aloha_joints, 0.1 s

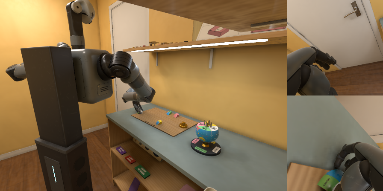R joints 47 17 -66 70 21 -70 22, 619 -42 15, 0 -52 -85, 80 51 -31, 32, tips 17 12 124, 27 77 109, 6 44 75, -14 68 121. L joints -30 75 55 131 84 -82 23, 416 444 397, 0 -1 -100, -100 -1 0, 96, tips 17 13 122, 29 -106 123, 6 -107 125, -18 -107 121. Torso joints 739. Base. Camera -484 -598 495, 88 41 -25, 42 -91 -1
[-0.530, 1.304, 0.962, 2.291, 1.471, -1.440, 0.399, 1.00, 0.017, 0.013, 0.122, 0.029, -0.106, 0.123, 0.006, -0.107, 0.125, -0.018, -0.107, 0.121, 0.821, 0.305, -1.154, 1.224, 0.372, -1.225, 0.388, 0.33, 0.017, 0.012, 0.124, 0.027, 0.077, 0.109, 0.006, 0.044, 0.075, -0.014, 0.068, 0.121, 0.739, 0.000, 0.000, 0.000]

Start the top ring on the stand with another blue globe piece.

[-0.530, 1.304, 0.962, 2.292, 1.471, -1.440, 0.400, 1.00, 0.017, 0.013, 0.122, 0.029, -0.106, 0.123, 0.006, -0.107, 0.125, -0.018, -0.107, 0.121, 0.817, 0.312, -1.149, 1.239, 0.379, -1.235, 0.383, 0.33, 0.017, 0.012, 0.123, 0.027, 0.077, 0.109, 0.006, 0.044, 0.075, -0.014, 0.068, 0.121, 0.739, 0.000, 0.000, 0.000]
